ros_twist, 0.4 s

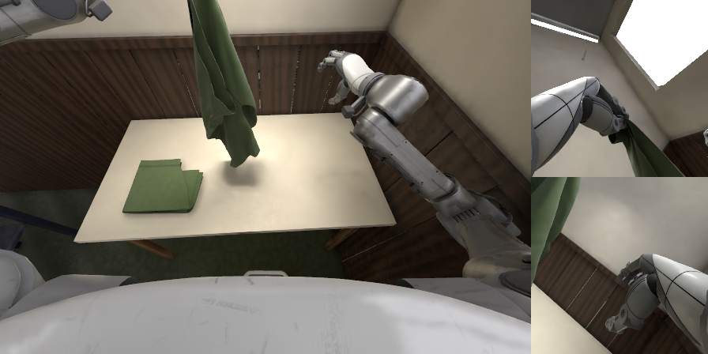R 664 -180 434, 61 21 -76, 72 26 65, 81, tips 11 3 133, 25 99 135, 6 99 135, -11 99 132. L 669 147 681, 52 -76 -40, -23 33 -92, 0, tips 17 -41 135, 25 -53 135, 9 -54 137, -11 -52 132. Base. Camera 126 1 761, 54 0 -84, 1 -100 0

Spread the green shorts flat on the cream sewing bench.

right_twist: {linear: {x: 0.000, y: 0.000, z: 0.000}, angular: {x: 0.00, y: 0.00, z: 0.00}}
right_gripper: {position: 0.081}
right_thumb: {thumb_x: 0.000, thumb_y: 0.000, thumb_z: 0.000}
right_index: {index_x: 0.000, index_y: 0.000, index_z: 0.000}
right_middle: {middle_x: 0.000, middle_y: 0.000, middle_z: 0.000}
right_ring: {ring_x: 0.000, ring_y: 0.000, ring_z: 0.000}
left_twist: {linear: {x: 0.000, y: 0.000, z: 0.000}, angular: {x: 0.00, y: 0.00, z: 0.00}}
left_gripper: {position: 0.000}
left_thumb: {thumb_x: 0.000, thumb_y: 0.000, thumb_z: 0.000}
left_index: {index_x: 0.000, index_y: 0.000, index_z: 0.000}
left_middle: {middle_x: 0.000, middle_y: 0.000, middle_z: 0.000}
left_ring: {ring_x: 0.000, ring_y: 0.000, ring_z: 0.000}
cmd_vel: {linear: {x: 0.000, y: 0.000}, angular: {z: 0.000}}
